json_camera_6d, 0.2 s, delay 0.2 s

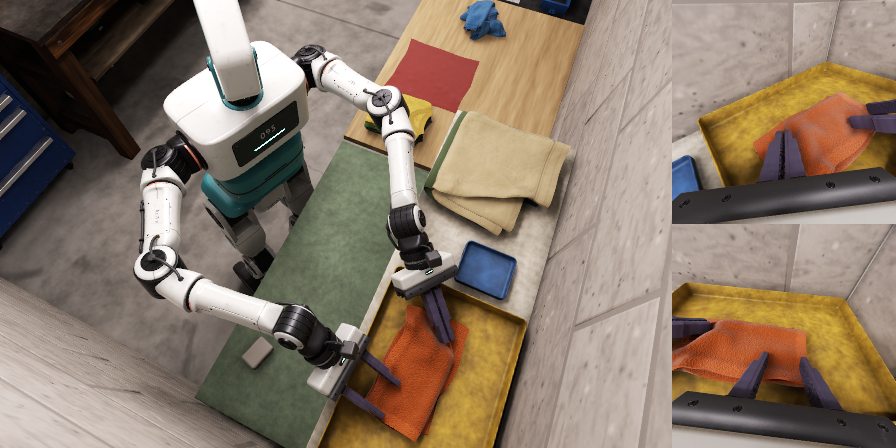R 98 343 842, 66 63 41, -52 77 -37, 57. L 231 235 891, 35 92 17, -88 38 -28, 4. Base. Camera 1298, -1 -44 -90
{"right": {"position": [0.098, 0.343, 0.842], "rotation": [0.550, -0.027, -0.835, -0.518, 0.773, -0.367], "gripper": 0.057}, "left": {"position": [0.231, 0.235, 0.891], "rotation": [0.325, 0.050, -0.944, -0.880, 0.382, -0.283], "gripper": 0.004}, "base": [0.000, 0.000, 0.000]}

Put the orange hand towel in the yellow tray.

{"right": {"position": [0.098, 0.346, 0.845], "rotation": [0.555, -0.023, -0.831, -0.518, 0.772, -0.367], "gripper": 0.057}, "left": {"position": [0.235, 0.233, 0.888], "rotation": [0.335, 0.055, -0.941, -0.879, 0.379, -0.290], "gripper": 0.000}, "base": [0.000, 0.000, 0.000]}
